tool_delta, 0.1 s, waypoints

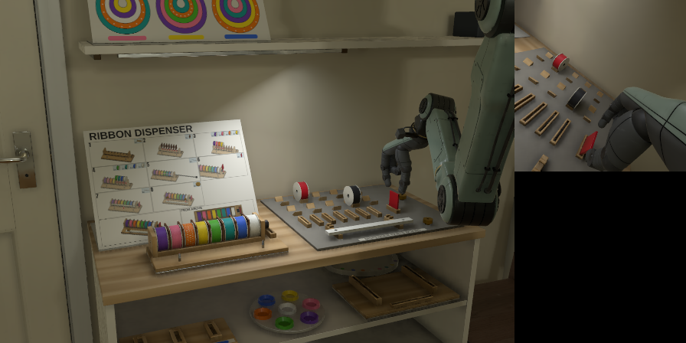R 388 453 1428, 0 100 0, -36 0 93, 28, tips 20 24 149, 20 89 150, 8 52 90, -13 48 80. Base. Camera 542, 0 28 96, 100 0 0

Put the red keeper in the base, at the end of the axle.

R500502508500500500500t500500500i500500500m500500501r500500500 B500500499
